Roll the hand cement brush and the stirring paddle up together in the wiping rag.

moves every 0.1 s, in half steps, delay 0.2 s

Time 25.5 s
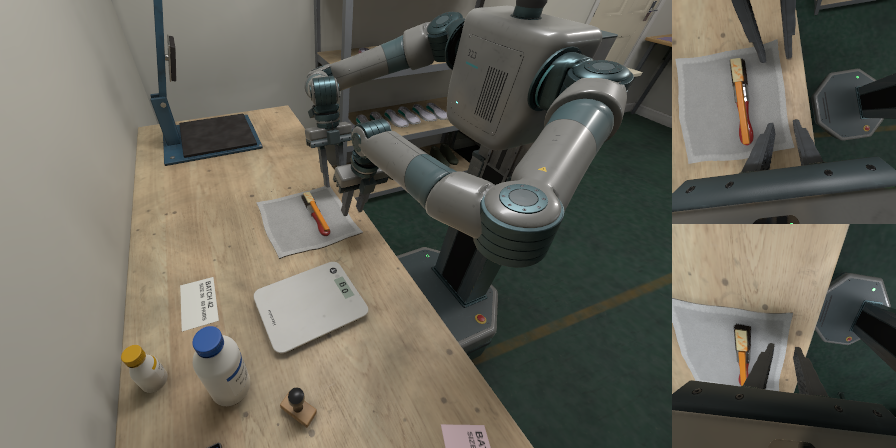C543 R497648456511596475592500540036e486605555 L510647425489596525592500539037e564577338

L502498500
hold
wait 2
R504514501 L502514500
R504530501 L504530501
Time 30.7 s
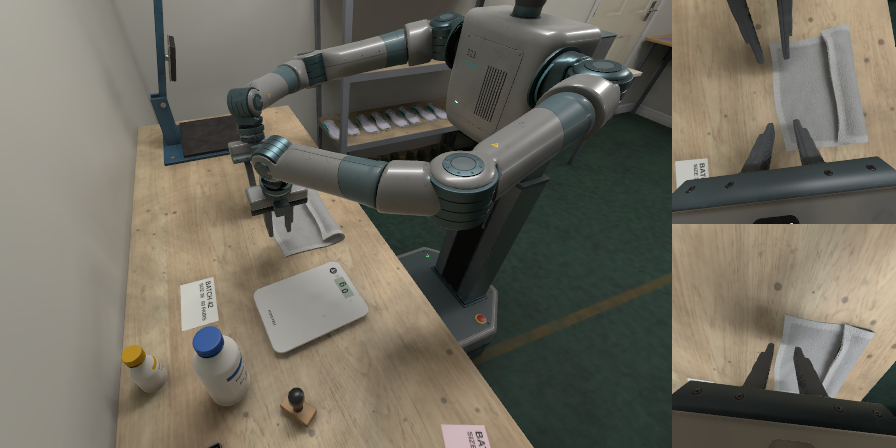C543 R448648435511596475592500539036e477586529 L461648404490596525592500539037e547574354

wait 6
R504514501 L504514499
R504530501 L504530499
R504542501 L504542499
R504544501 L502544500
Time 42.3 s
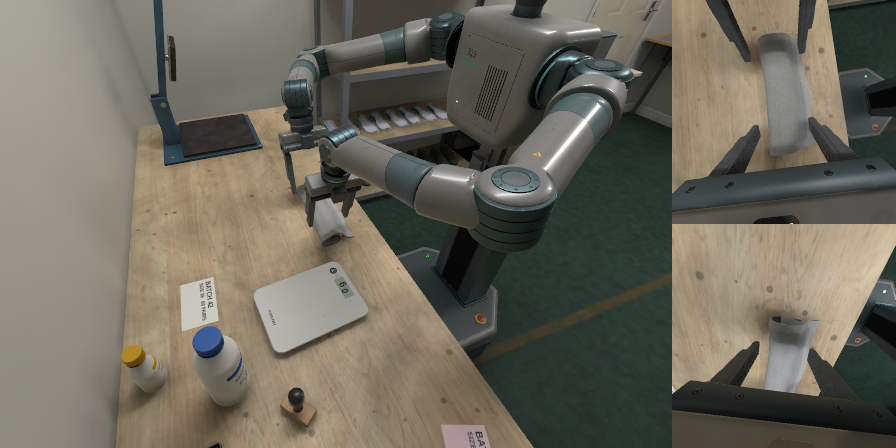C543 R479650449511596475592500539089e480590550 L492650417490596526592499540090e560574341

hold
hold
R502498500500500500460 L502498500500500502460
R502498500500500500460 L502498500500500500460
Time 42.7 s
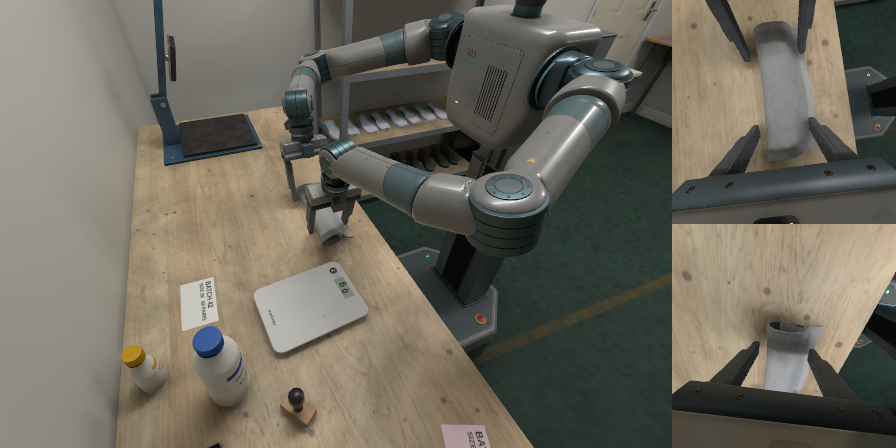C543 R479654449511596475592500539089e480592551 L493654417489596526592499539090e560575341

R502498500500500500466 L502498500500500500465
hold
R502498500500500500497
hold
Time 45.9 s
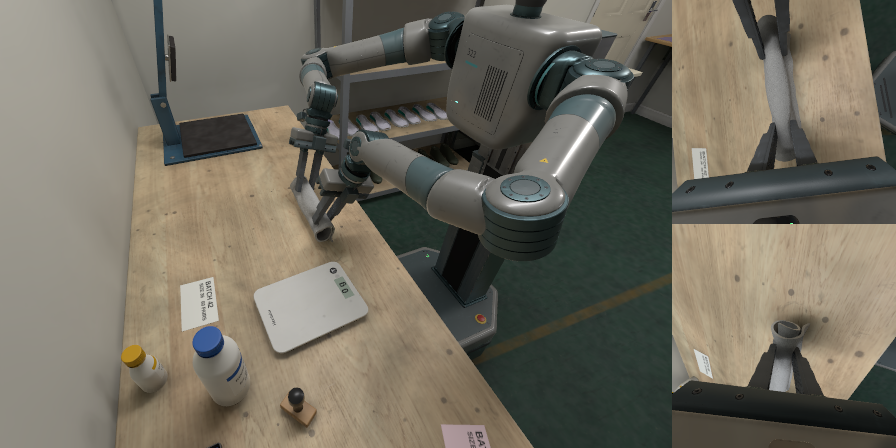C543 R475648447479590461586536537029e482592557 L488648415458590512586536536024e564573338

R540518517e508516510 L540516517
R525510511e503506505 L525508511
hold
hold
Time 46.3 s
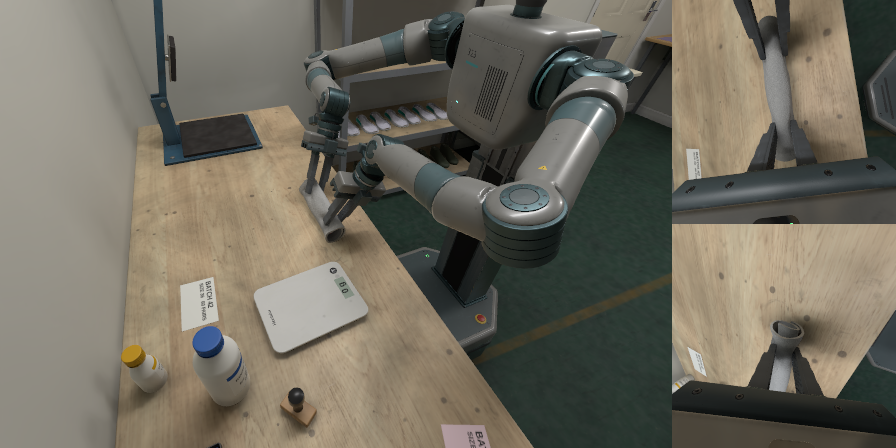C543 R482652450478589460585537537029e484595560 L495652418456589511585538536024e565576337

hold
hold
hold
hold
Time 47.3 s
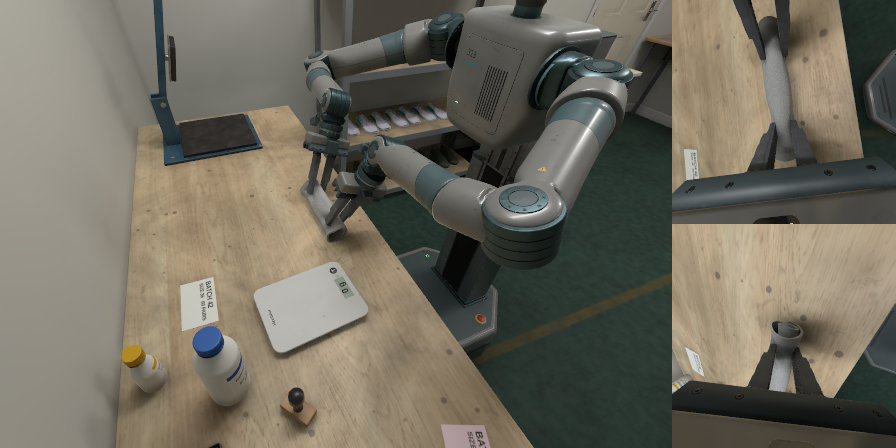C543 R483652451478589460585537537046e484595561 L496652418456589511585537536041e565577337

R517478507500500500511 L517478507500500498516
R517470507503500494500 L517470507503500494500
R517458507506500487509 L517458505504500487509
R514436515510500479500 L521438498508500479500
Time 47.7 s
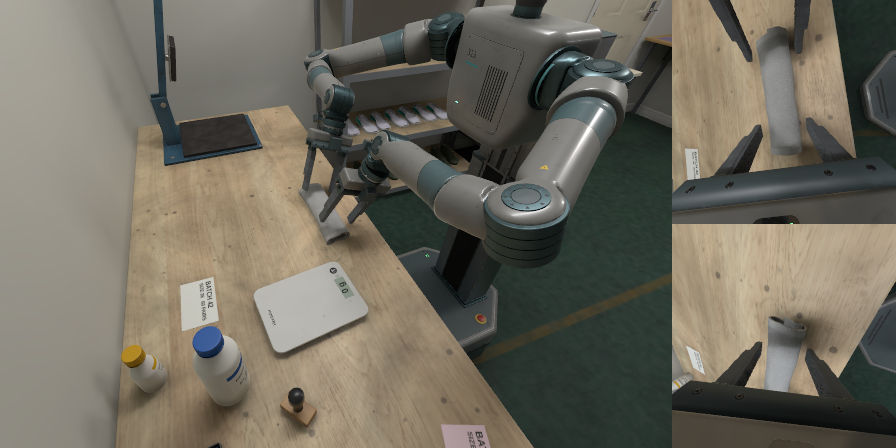C543 R485649452479590461586536537080e484594561 L499649420457590512586536536081e565575337

R511418528513500472500 L527420485511500472500
R498408546514500470500 L531408465514500468500
R483406562514500470500 L534406445514500470500
R471410570511500472500 L533408433513500472500
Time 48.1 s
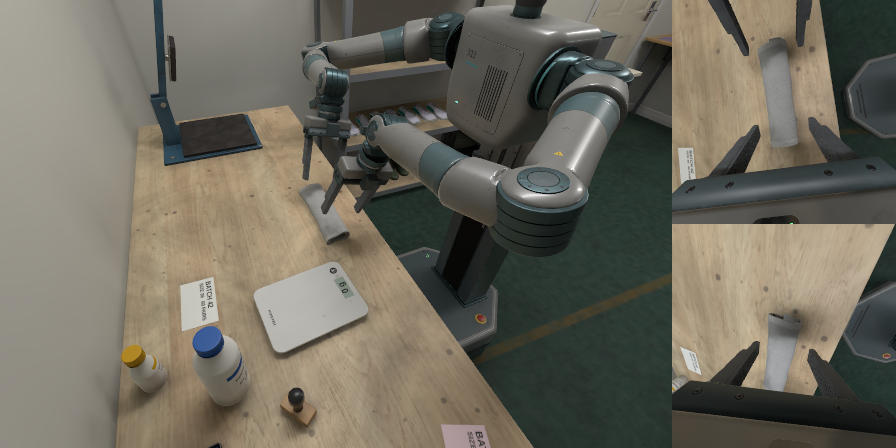C543 R486637456492594467590522539089e481584562 L502638417470594517590522538090e567565334

R467414569511500474500 L529416428513500474500e552450469
R471430560508500477500 L526430438510500477500
R479446547507500483500 L519444453507500483500
R489468528 L513466472
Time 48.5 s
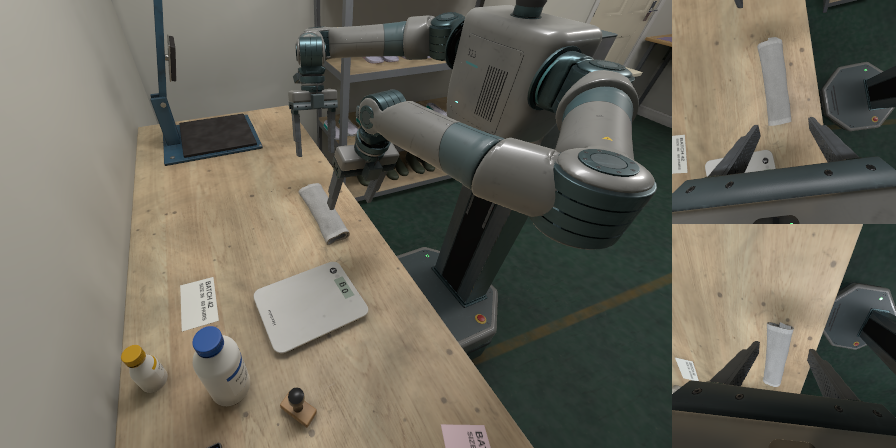C543 R481623467507596473592505539089e482575569 L507623406485596524592505539090e576556329

R496482513
hold
hold
hold
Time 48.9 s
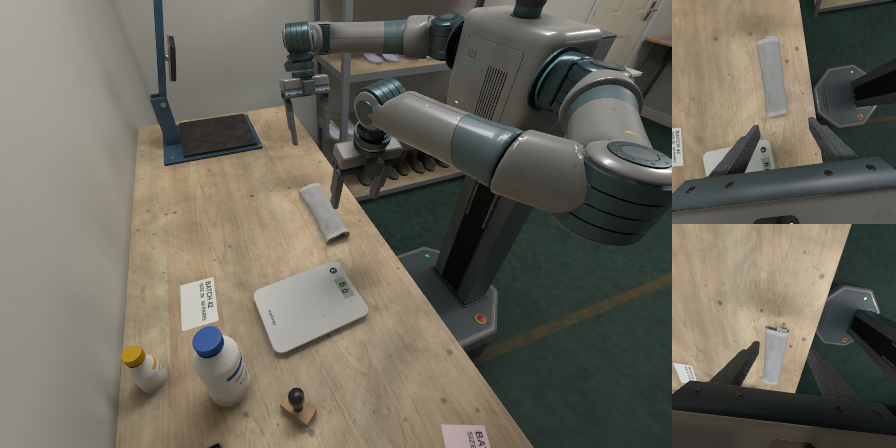C543 R479619471511596474592500539089e482573571 L509619402489596525592500539090e579554327

hold
hold
hold
hold
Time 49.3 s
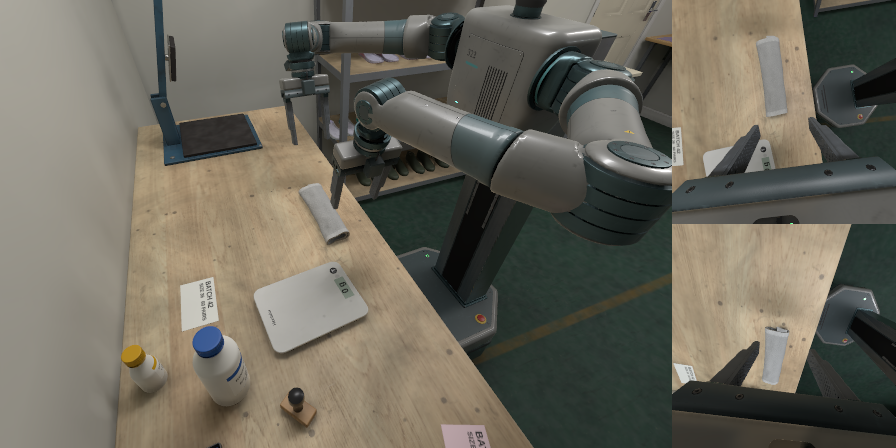C543 R479619471511596474592500539089e482573571 L509619402489596525592500539090e579554328

hold
hold
hold
hold
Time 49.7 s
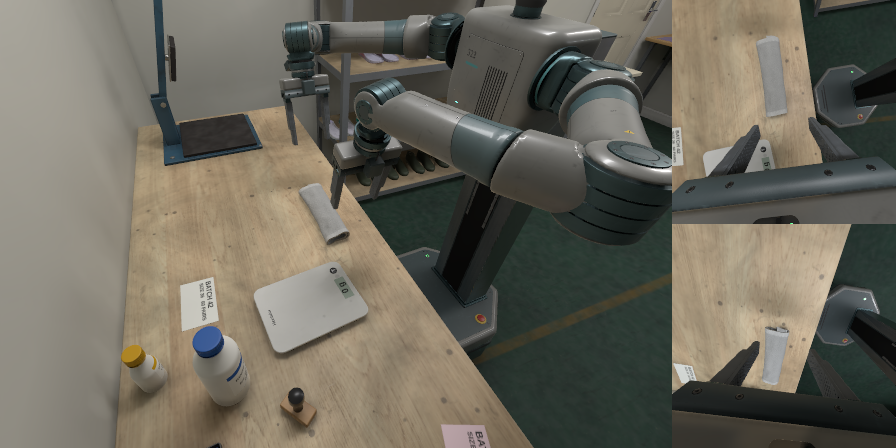C543 R479619471511596474592500539089e482573571 L509619402489596525592500539090e579554328

done
